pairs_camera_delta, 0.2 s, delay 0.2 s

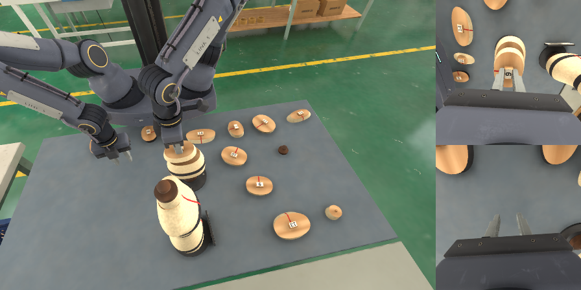R -355 57 748, 2 58 81, 94 -28 18, 36. L -118 5 597, 1 58 81, 19 80 -58, 17. Base. Camera 691, -2 -58 -81

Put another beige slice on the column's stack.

R: position x=+0 y=+0 z=+0 | L: position x=+11 y=+3 z=+6 grip=-17 | base forward=+0 left=+0 turn_left=+0.0
